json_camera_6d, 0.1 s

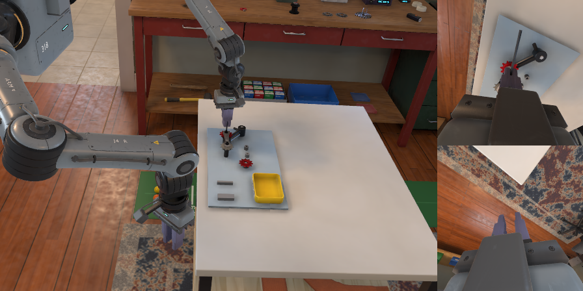R -114 237 1141, -7 80 59, 73 44 -51, 22. L 28 -84 1620, -7 80 59, 97 -7 21, 3. Base. Camera 984, 7 -81 -59
{"right": {"position": [-0.114, 0.237, 1.141], "rotation": [0.674, -0.398, 0.622, 0.735, 0.441, -0.515], "gripper": 0.022}, "left": {"position": [0.028, -0.084, 1.620], "rotation": [-0.214, -0.591, 0.778, 0.975, -0.075, 0.211], "gripper": 0.003}, "base": [0.000, 0.000, 0.000]}

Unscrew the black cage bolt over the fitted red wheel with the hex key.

{"right": {"position": [-0.114, 0.237, 1.141], "rotation": [0.675, -0.398, 0.622, 0.735, 0.441, -0.515], "gripper": 0.022}, "left": {"position": [0.033, -0.083, 1.620], "rotation": [0.260, -0.558, 0.788, 0.963, 0.205, -0.173], "gripper": 0.000}, "base": [0.000, 0.000, 0.000]}
